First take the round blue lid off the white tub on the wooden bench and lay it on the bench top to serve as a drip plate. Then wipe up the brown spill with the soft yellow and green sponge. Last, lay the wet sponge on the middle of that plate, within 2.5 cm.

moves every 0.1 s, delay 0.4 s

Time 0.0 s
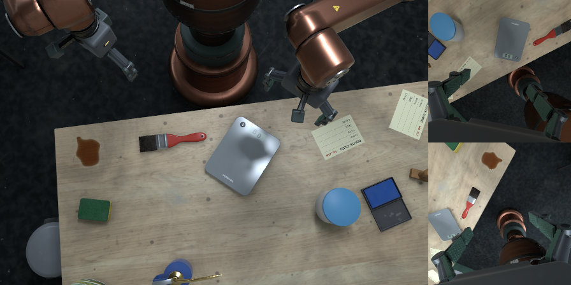C579 R435713347500600500420500560138e386661418 L550712318500600500420500560138e613662379

hold
L500502498499499501500
L500505493498498502500
R501500499 L500513482495495503500
R502500499 L500521470492492505500
R502501498499499501500 L500529459488489507500
R503501497 L502535452485487509500
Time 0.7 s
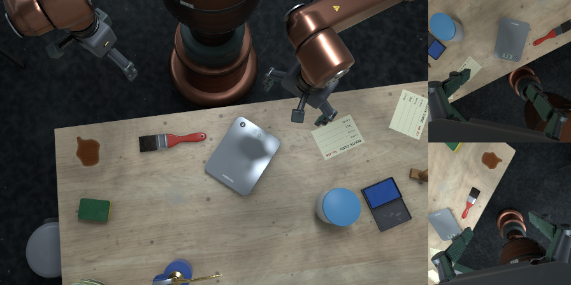C579 R435713347500600500420500560138e386661418 L550712318500600500420500560138e613662379

R504501496 L505538450483485509500
R505501495499499501500 L508539451481484509500
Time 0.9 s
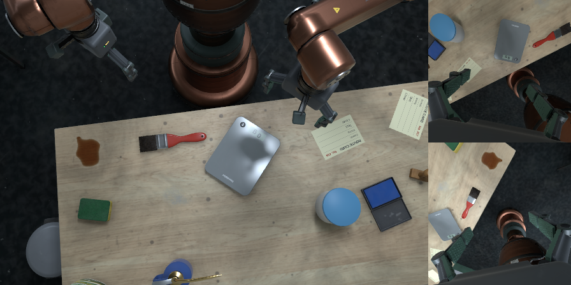C579 R435713347500600500420500560138e386661418 L550714316498600498419500558138e613662380

R506502493498499501500 L511540453480483509500
R507502493498498501500 L514539456479483508500
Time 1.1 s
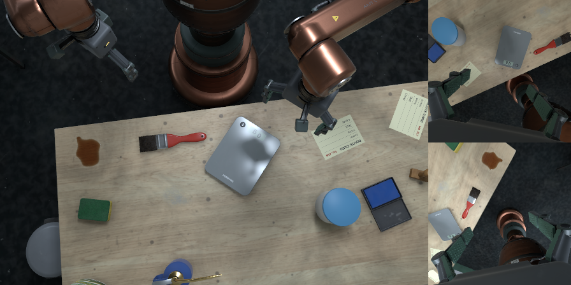C579 R435713346500600500420500560138e387661418 L550718310496600493416500554138e613662380

R508502492498498501500 L517539461479484507500
R509502492498498501500 L520538465479484506500
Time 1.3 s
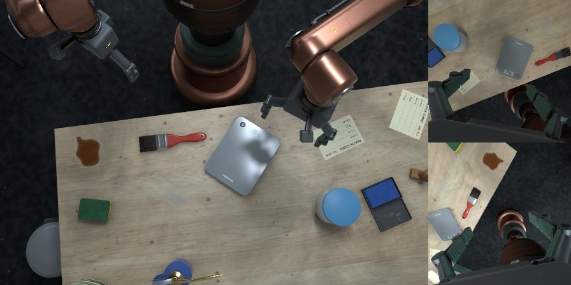C579 R436713346499600499419500559138e388661417 L550725300491598482411500545138e613661382

R509503491498498502500 L523536470479485505500
R508503492498498502500 L525535475480485505500e500498504
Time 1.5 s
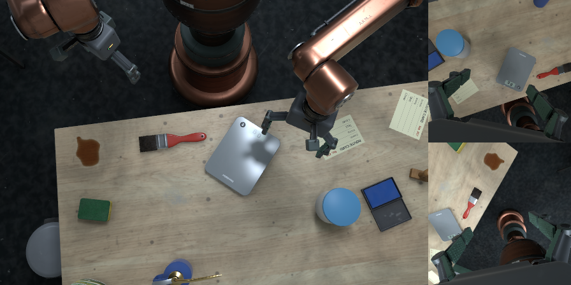C579 R436714345499600499419500559138e388661416 L552730295489596475408500539138e613661383

R507503492498498502500 L526533480481486504500e508510501
R506502493498498501500 L526533485481486504500
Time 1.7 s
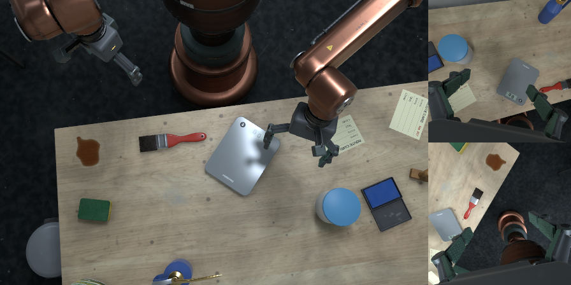C579 R438714344498600498418500558138e389661416 L554736288489592463405501530138e612659385

R506502494 L528532488481486503500
R505502494498499501500 L532533491481486502500
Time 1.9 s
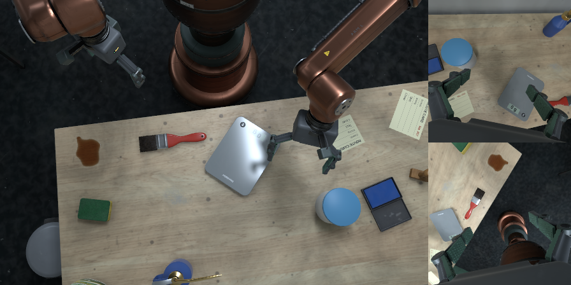C579 R439714342498600497418500557138e390661414 L558742282490588453402501522138e611657385

R505501495498499501500 L536533493480486500500
R504501496 L540532496480485499500
